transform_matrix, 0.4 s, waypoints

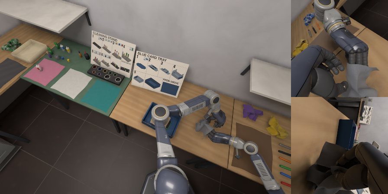R 498 -30 81, 66 43 -61, -54 84 0, 0, tips 16 46 122, 22 56 125, 4 54 125, -13 51 122, -27 53 109. L 515 1 174, -1 0 -100, 18 98 0, 23, tips 15 -28 124, 21 -66 125, 4 -66 125, -12 -63 122, -27 -65 109. Base. Camera 61 334 1004, 48 15 -86, 37 -93 5
right matrix: -0.517 -0.541 0.663 0.498 -0.331 0.841 0.427 -0.030 -0.789 0.001 -0.614 0.081; gripper: 0.000; thumb: 0.016 0.046 0.122; index: 0.022 0.056 0.125; middle: 0.004 0.054 0.125; ring: -0.013 0.051 0.122; little: -0.027 0.053 0.109
left matrix: -0.983 0.185 -0.011 0.515 0.185 0.983 0.005 0.001 0.012 0.003 -1.000 0.174; gripper: 0.023; thumb: 0.015 -0.028 0.124; index: 0.021 -0.066 0.125; middle: 0.004 -0.066 0.125; ring: -0.012 -0.063 0.122; little: -0.027 -0.065 0.109
base: 0.000 0.000 0.000

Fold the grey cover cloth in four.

right matrix: -0.587 -0.484 0.650 0.501 -0.348 0.875 0.337 -0.042 -0.731 -0.028 -0.681 0.089; thumb: 0.017 0.058 0.116; index: 0.020 0.046 0.122; middle: 0.004 0.050 0.123; ring: -0.013 0.050 0.122
left matrix: -0.985 0.174 -0.010 0.513 0.174 0.985 0.001 0.033 0.010 -0.001 -1.000 0.194; gripper: 0.032; thumb: 0.015 -0.024 0.124; index: 0.021 -0.070 0.125; middle: 0.004 -0.071 0.125; ring: -0.013 -0.071 0.122; little: -0.027 -0.073 0.109
